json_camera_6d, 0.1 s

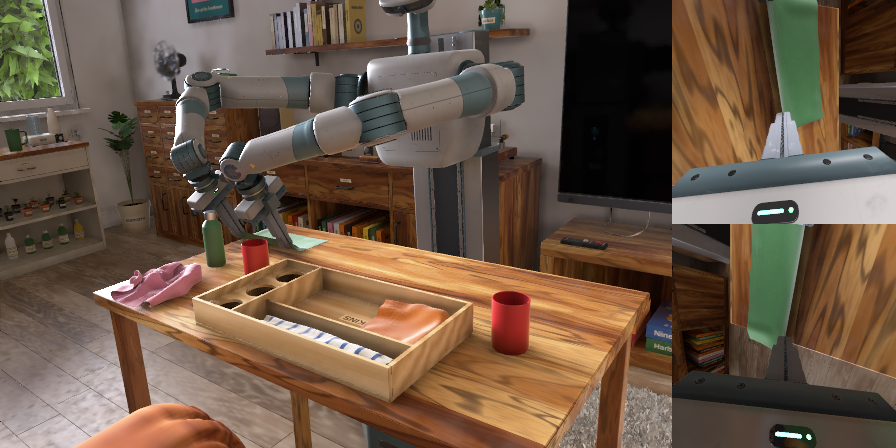R -269 19 1537, 36 71 60, -53 69 -50, 2. L -128 45 1419, 36 72 60, 53 -68 50, 2. Base. Camera 460, -6 -96 -28
{"right": {"position": [-0.269, 0.019, 1.537], "rotation": [0.767, 0.135, -0.628, -0.529, 0.687, -0.499], "gripper": 0.002}, "left": {"position": [-0.128, 0.045, 1.419], "rotation": [-0.768, -0.137, 0.626, 0.531, -0.682, 0.502], "gripper": 0.002}, "base": [0.000, 0.000, 0.000]}

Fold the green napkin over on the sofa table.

{"right": {"position": [-0.268, 0.019, 1.537], "rotation": [0.767, 0.135, -0.627, -0.528, 0.687, -0.498], "gripper": 0.016}, "left": {"position": [-0.128, 0.045, 1.419], "rotation": [-0.767, -0.136, 0.627, 0.531, -0.683, 0.502], "gripper": 0.016}, "base": [0.000, 0.000, 0.000]}
